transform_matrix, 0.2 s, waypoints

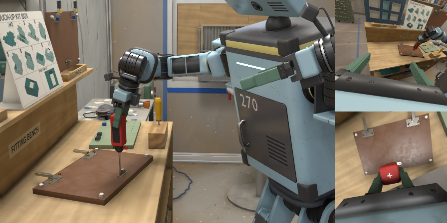R 425 -327 216, 20 -18 -96, -64 -77 1, 42. L 329 333 461, 61 -69 -39, -76 -66 -1, 110. Base. Camera 790 1025 600, -36 -90 -24, -93 37 0
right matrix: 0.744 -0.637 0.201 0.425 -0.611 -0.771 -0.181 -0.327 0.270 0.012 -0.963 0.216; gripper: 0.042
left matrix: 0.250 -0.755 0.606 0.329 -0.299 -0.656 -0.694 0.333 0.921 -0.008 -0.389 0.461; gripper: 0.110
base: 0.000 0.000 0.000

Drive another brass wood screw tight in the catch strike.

right matrix: 0.759 -0.621 0.195 0.425 -0.596 -0.783 -0.175 -0.328 0.262 0.017 -0.965 0.211; gripper: 0.033
left matrix: 0.251 -0.755 0.606 0.330 -0.300 -0.655 -0.693 0.332 0.921 -0.008 -0.391 0.461
